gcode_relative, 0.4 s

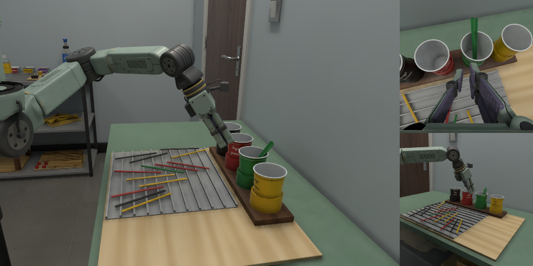R 776 24 151, 53 -14 -84, -23 -97 3, 13. Base. Camera 539 -736 455, 20 92 -35, 98 -20 4

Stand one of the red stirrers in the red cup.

G91 G1 X-19.1 Y32.3 Z-31.8 A2.5 B14.4 C-5.1 S12.9
